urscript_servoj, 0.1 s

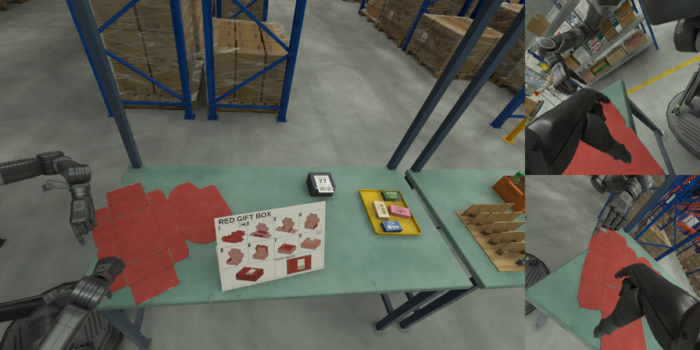R joints 40 73 -27 119 106 -68 -35, 388 -254 95, 3 10 -99, 34 93 11, 72, tips 15 -12 123, 15 105 123, 6 44 74, -10 40 66, -21 39 60. L joints 69 28 -59 112 97 -76 -33, 352 -19 96, -5 -13 -99, 31 94 -14, 72, tips 15 12 123, 15 -105 124, 6 -44 74, -10 -40 66, -21 -39 60. Torso joints 230. Base. Camera 539 -802 1014, 45 54 -71, 82 -56 9
servoj([0.6919, 1.2733, -0.4648, 2.0733, 1.8450, -1.1909, -0.6109]) # right
rq_move(65) # right
set_thumb([0.015, -0.012, 0.123]) # right
set_index([0.015, 0.105, 0.123]) # right
set_middle([0.006, 0.044, 0.074]) # right
set_ring([-0.010, 0.040, 0.066]) # right
set_little([-0.021, 0.039, 0.060]) # right
servoj([1.1972, 0.4962, -1.0324, 1.9510, 1.7010, -1.3180, -0.5706]) # left
rq_move(64) # left
set_thumb([0.015, 0.012, 0.123]) # left
set_index([0.015, -0.105, 0.124]) # left
set_middle([0.006, -0.044, 0.074]) # left
set_ring([-0.010, -0.040, 0.066]) # left
set_little([-0.021, -0.039, 0.060]) # left
set_torso([0.230])
set_base([0.000, 0.000, 0.0000])

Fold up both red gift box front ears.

servoj([0.6732, 1.2933, -0.4078, 2.1049, 1.8562, -1.1912, -0.5990]) # right
set_index([0.015, 0.106, 0.124]) # right
set_middle([0.006, 0.043, 0.075]) # right
set_ring([-0.010, 0.040, 0.067]) # right
set_little([-0.020, 0.038, 0.061]) # right
servoj([1.2087, 0.4874, -1.0018, 1.9840, 1.6832, -1.3419, -0.5349]) # left
rq_move(66) # left
set_index([0.015, -0.106, 0.124]) # left
set_middle([0.006, -0.043, 0.075]) # left
set_ring([-0.010, -0.041, 0.066]) # left
set_torso([0.205])
set_base([0.000, 0.000, -0.0001])
